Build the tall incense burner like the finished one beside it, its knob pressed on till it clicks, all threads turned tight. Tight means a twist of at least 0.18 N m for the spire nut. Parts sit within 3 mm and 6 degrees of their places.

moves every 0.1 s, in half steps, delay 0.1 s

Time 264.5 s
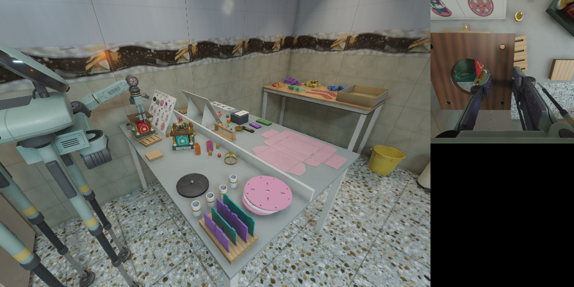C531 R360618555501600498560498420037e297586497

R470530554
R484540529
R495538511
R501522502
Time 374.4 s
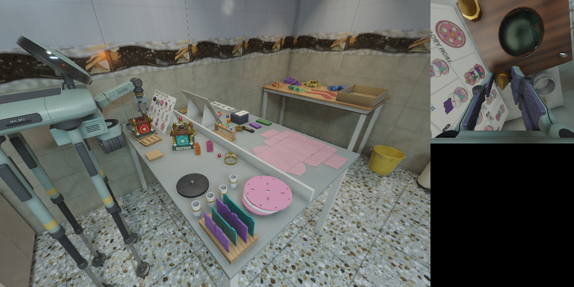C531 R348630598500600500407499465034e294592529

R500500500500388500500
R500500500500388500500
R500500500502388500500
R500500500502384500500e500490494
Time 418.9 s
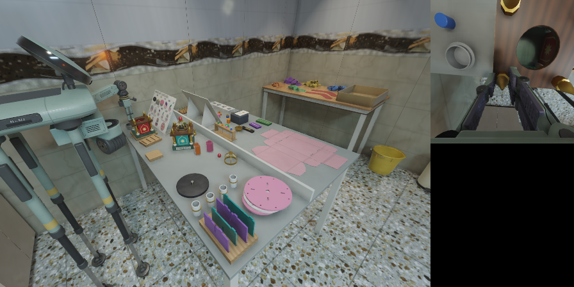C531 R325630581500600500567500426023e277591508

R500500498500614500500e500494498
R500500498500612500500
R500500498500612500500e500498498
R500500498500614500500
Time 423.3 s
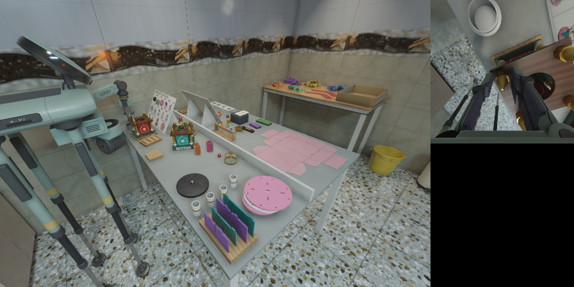C531 R325630581500600500595500532033e277587506

R500500500500384500500e500502502
R500500500500398500480
R500500500500442500500e502494499
R500500498500480500500
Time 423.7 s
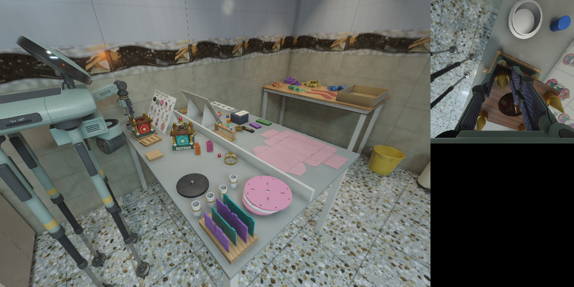C531 R325631581500600500541500591033e277587506

hold
hold
hold
hold
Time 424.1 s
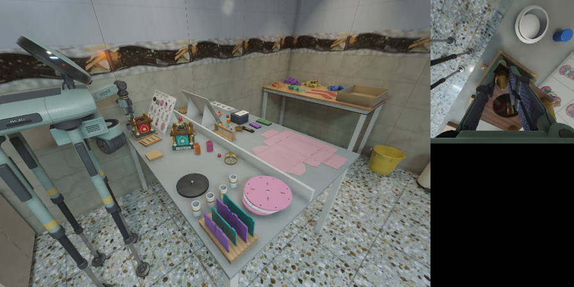C531 R325631581500600500532499595024e277587506

hold
R500500500498516500500
R500500500498558500500
R500500500500596502500
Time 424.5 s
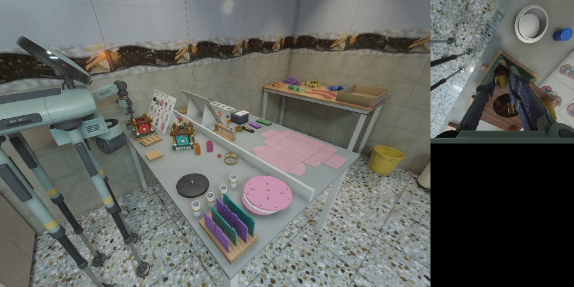C531 R325631581500600500536500593023e277587506

R500500500500610502500
R500500500500612500500e499510504
R500500500500612500500e500502500
R500500500500614500500e499508504
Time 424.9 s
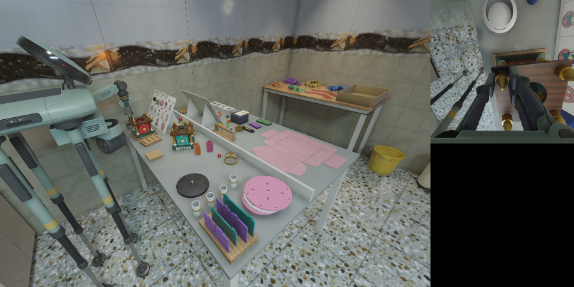C531 R325631581500600500591500542023e277591508

R500500500500614500500e500498500
R500500500500614500500
R500500500500612500500e502492499
R500500500500612500500
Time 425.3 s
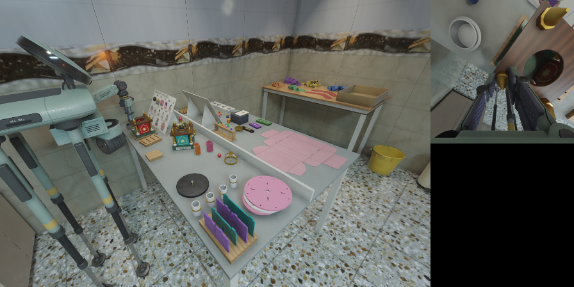C531 R325631581500600500591500459023e276592508

R500500500500614500500e500504502
R500500500500614500500e500494498
R500500500500614500500
R500500498500612500500e500498498
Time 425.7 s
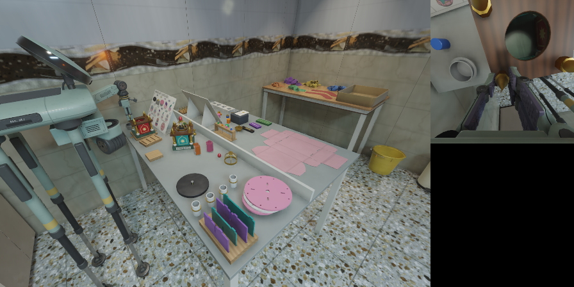C531 R325631581500600500539500408023e277592508

R500500498500616500500e500496498
R500500498500608500500e500500500
R500500498500590500500e501492496
R500500498500572500500
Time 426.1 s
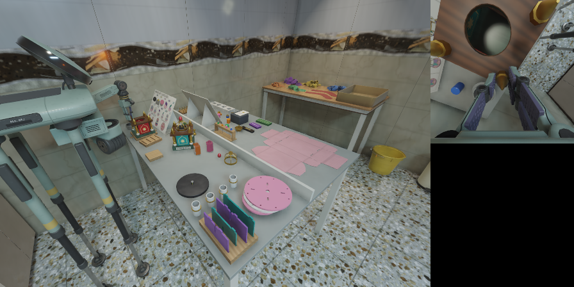C531 R325631581500600500449500414023e277592508

R500500498500550500500
R500500498500536500500
R500500498500528500500
R500500498500520500500
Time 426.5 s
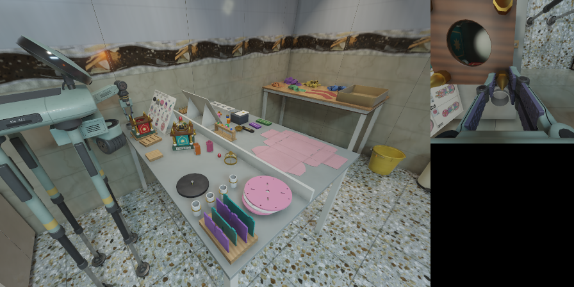C531 R325631581500600500419500442023e277592509

R500500498500512500500
hold
hold
R500500498500502500515
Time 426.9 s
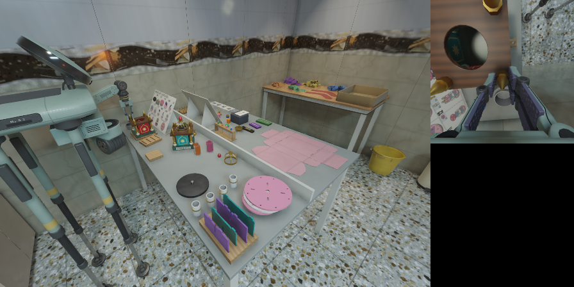C531 R325631581500600500414500449023e276593509

hold
hold
hold
hold
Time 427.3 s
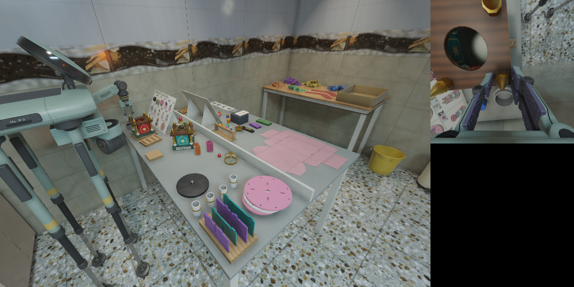C531 R325631581500600500414500450038e276593509

hold
R500490502
R496460507
R488444515500502500500
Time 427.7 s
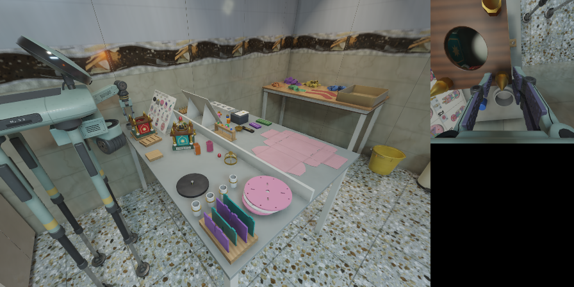C531 R325630581500600500414500450039e276593509

R477468533500506500500e517480515
R464506551500508500540
R457536565500510500540
R451552572500510500540
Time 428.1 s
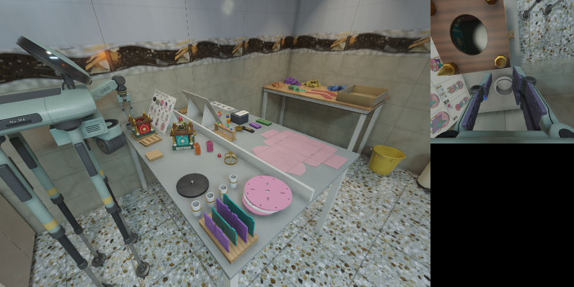C531 R320624588500600500412500453039e280590512

R448560574500510500540
R454562567502510500533
R464568553502508500500
R475568535501506502500
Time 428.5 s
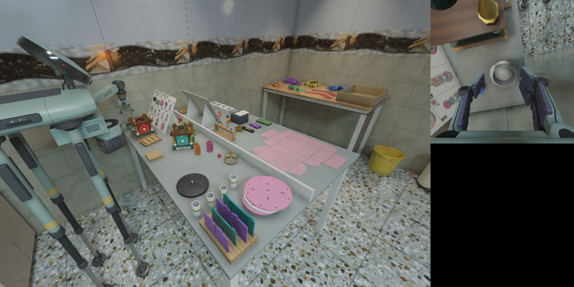C531 R311634601501600499409500459066e283597520

R487556517
R497538505
R500518500
hold
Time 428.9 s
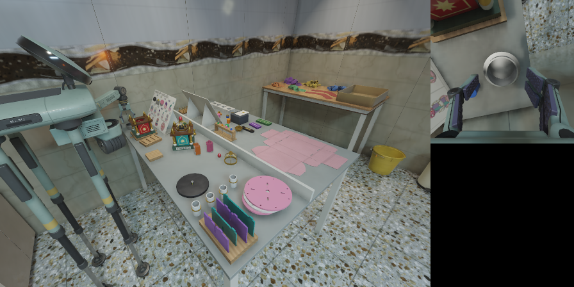C531 R307647608500600499407499462086e284603523

hold
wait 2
R500500502
hold
hold
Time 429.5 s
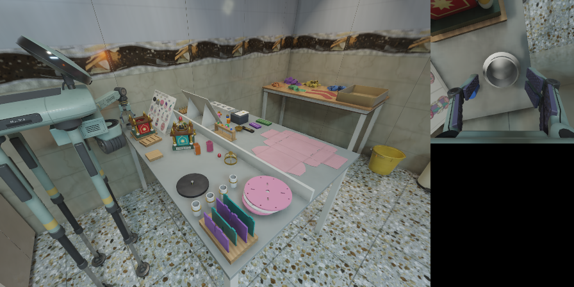C531 R307648608500600500407499462086e283603522

R500522500
R500540500500500498500
R500538500
R500522498500500500476
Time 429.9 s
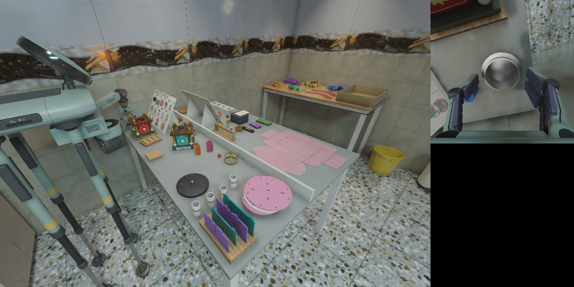C531 R307652608500600500407500462086e283605522

R500510498
R500506500
hold
hold
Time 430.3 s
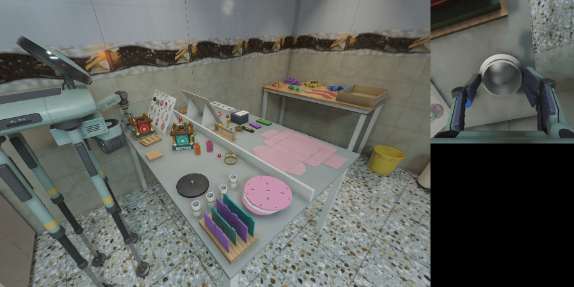C531 R307655608500600500407500462075e282607522

hold
hold
hold
R500452500
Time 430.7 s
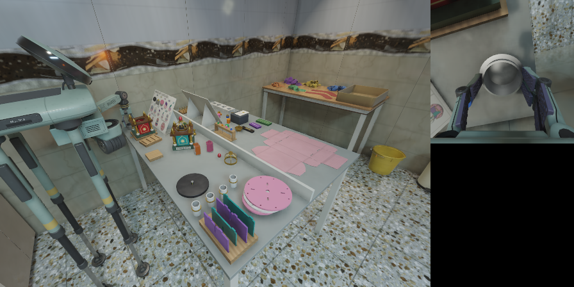C531 R307656608500600500407500462071e282607522

R500402500
R496380501505500503500
R487384503511502507500
R473390508520504511500
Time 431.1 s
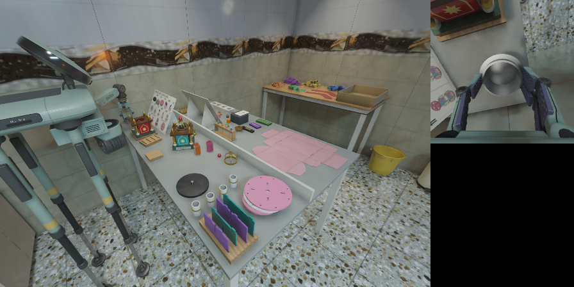C531 R307639608499600501407500462071e284598522

R460396511527504517500
R452400511534504521500
R454412511534506521500e481474460
R463430509527504517500e484496475
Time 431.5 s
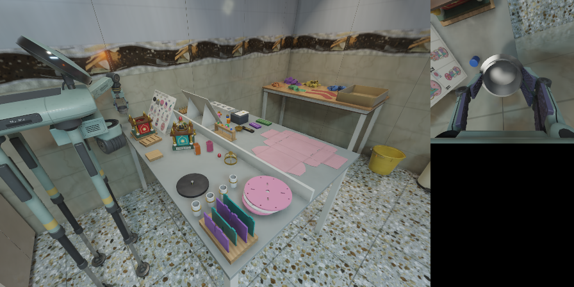C531 R299616610488597520406496465071e284587515

R475456508518502511500
R488480505
R496494501
hold
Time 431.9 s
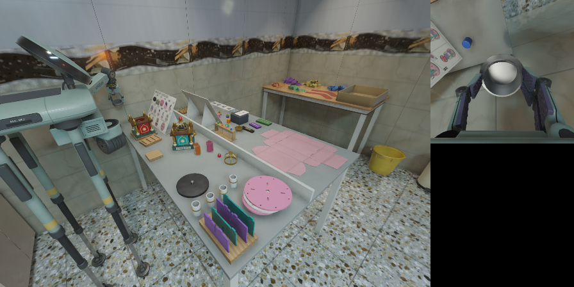C531 R293605612481592534406493466071e281586511

R500500500
hold
Re498516508
Re497532514
Re498534516
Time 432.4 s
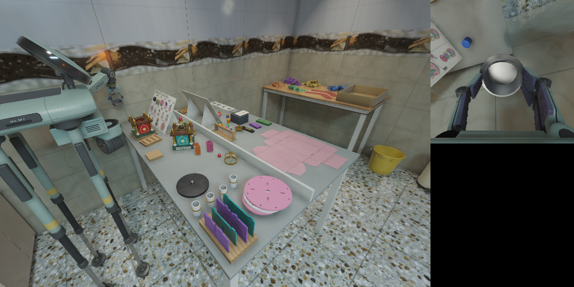C531 R293605612481592534406493466071e281587512

hold
hold
hold
B502498500
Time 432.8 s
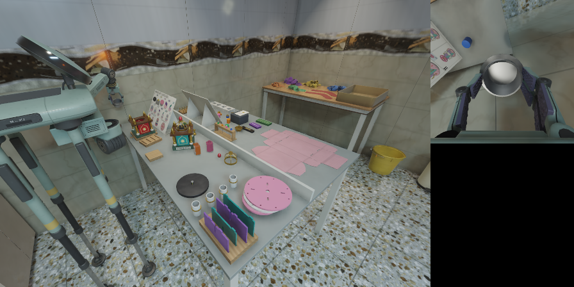C531 R293605612481592534406493466071e281591514

B505493500
B509487500
R502498499501500502500 B514481500
B517476500
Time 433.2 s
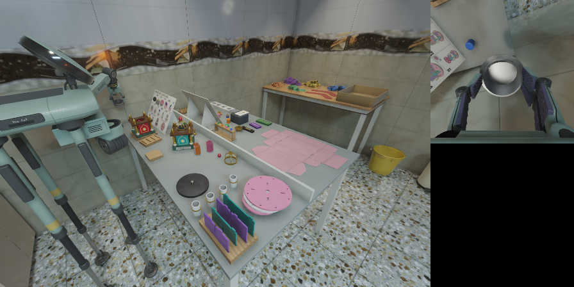C531 R297605610481592534406493466071e284591513

B521471500
B524467500
B527463501
B528460501
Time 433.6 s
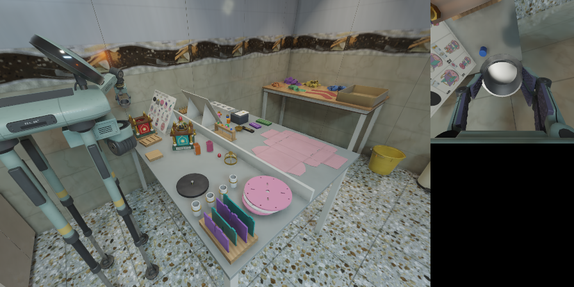C531 R310605606480592535406493466071e298591509

B529458500
B530458500
B530459500
B529459500
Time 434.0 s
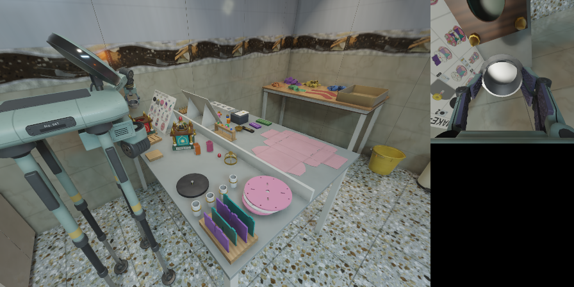C531 R334605599480592535406492466071e319591502

B527461500
B525464501
B523468501
B521472500
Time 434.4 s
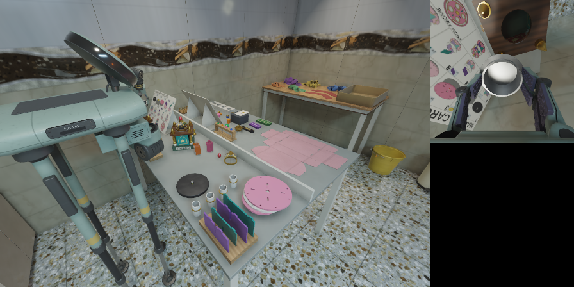C531 R353605593480592535406492466071e339591496

B518476500
B514480500
B509486500
B505493500
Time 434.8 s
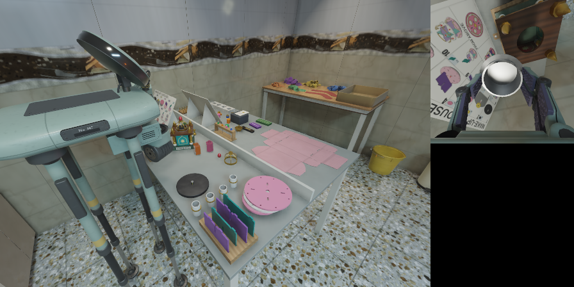C531 R365605589480592535406492466071e351591492

hold
hold
hold
hold
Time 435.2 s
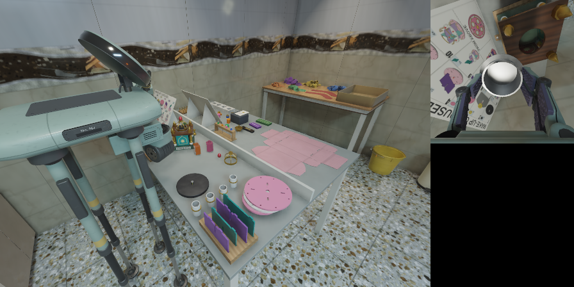C531 R365605589480592535406492466071e353591491

hold
R465508483485486486500
R432520466472472472500e510486509
R421526462467468469500e516482510
R425528461467468475500
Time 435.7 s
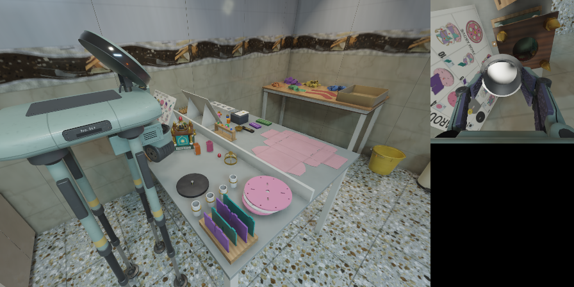C531 R361607586484595526409496460071e354590492

R442540469473474483500
R462554480480482489500e504508509
R480552491e494508499
R493538496496496499500
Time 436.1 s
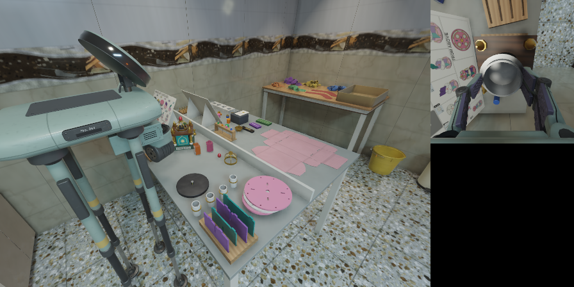C531 R346617579499600501419500441071e357590495

R499522498
R500506500
hold
hold
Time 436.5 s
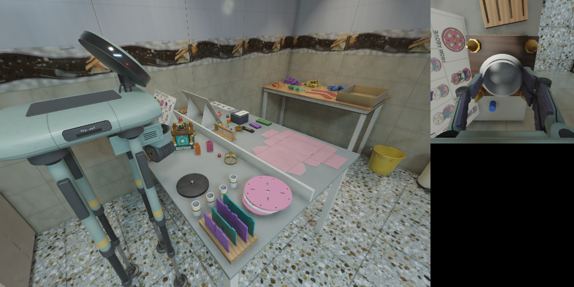C531 R345622578500600500420500439071e356592494

R500502500
R500506500
R500510500
R500510500
R500510500
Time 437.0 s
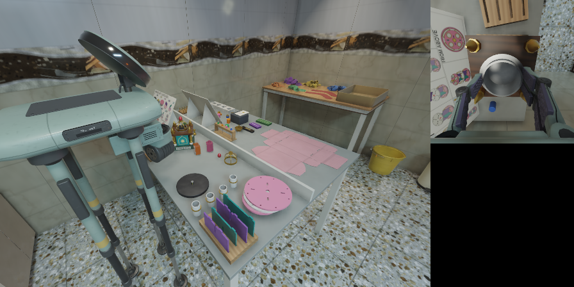C531 R345623578500600500420500439071e355593494

R500510500
R500510500
R500510500
R500510500e496500491
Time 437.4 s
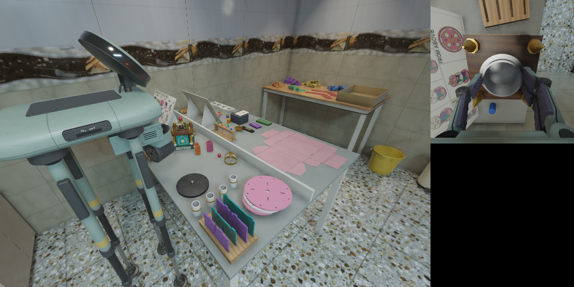C531 R345625578500600500420500439071e354594494

R500512500e497494495
R500510500e498496493
R500510500e497500495
R500510500e497500495
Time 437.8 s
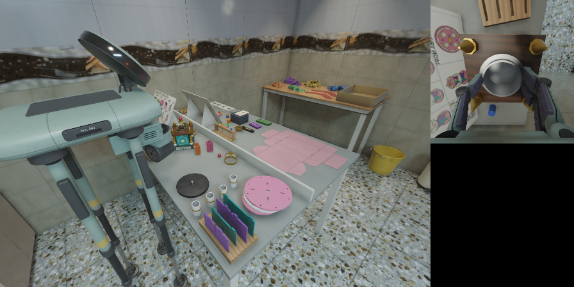C531 R345628578500600500420500439071e354594493

R500510500
R500506500
hold
hold
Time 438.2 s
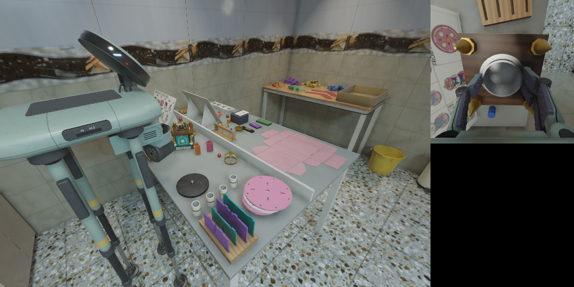C531 R345630578500600500420500439071e353594492

hold
R500500500500502500515
hold
hold
hold
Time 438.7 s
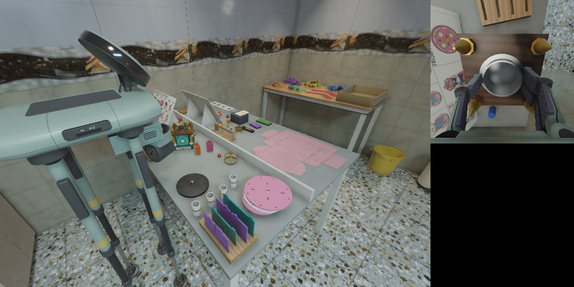C531 R345630578500600500420500440076e353594492

hold
hold
R506480500500496500500
R515442498502492500500
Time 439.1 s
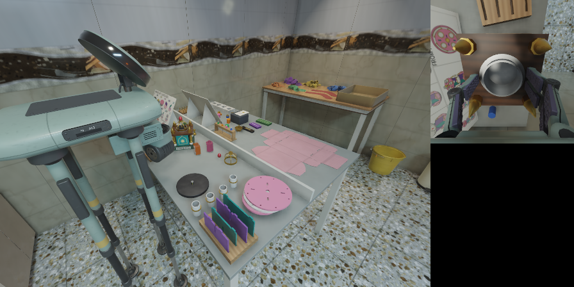C531 R345630578500600500420500440086e353594492

R536426495502482500460
R566444490504464501460
R594466489506450501460
R609482484506442501460
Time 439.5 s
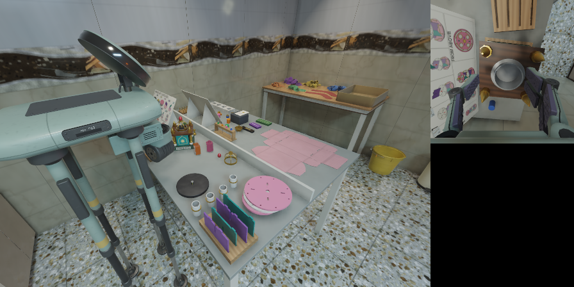C531 R353618577499600502430501429081e355588491

R618490482506438501460e498492491
R620492483506438500460e503500503
R618492482507438498463e509500513
R622492483509436498500e516496518
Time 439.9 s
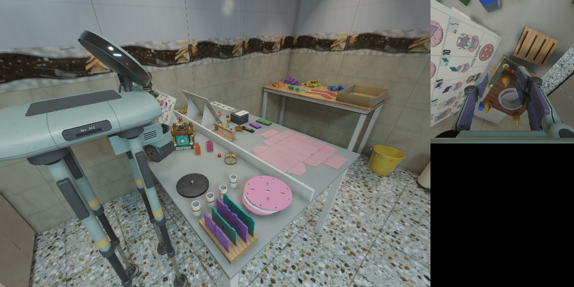C531 R377615574496600506467504406048e355585489

R617492484509436498500e520496526
R620492483509436496500e527498534
R620492483509436496500e534496537
R617492484509438496500e539494541
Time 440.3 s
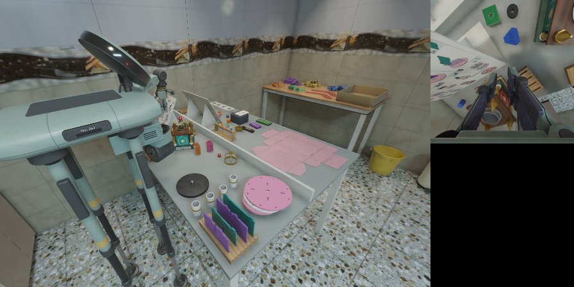C531 R403613570493599510515511402020e359584494

R620490483512436495500e548492545
R620492483512436495500e554498549
R615494486512440495500e561500553
R620496489510442492500e569498553
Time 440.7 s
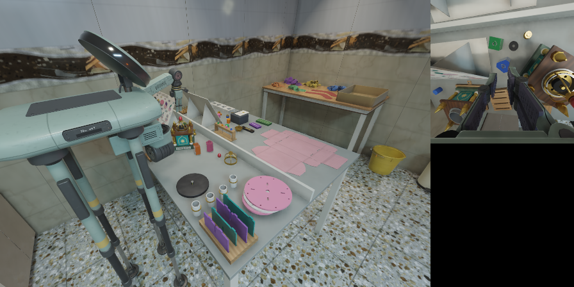C531 R426611566490598514553517417020e369583504

R619502493508450492500e575496548
R615510502506464491500e578498544
R615518510504474491500e578488534
R615524517504480491500e581488529
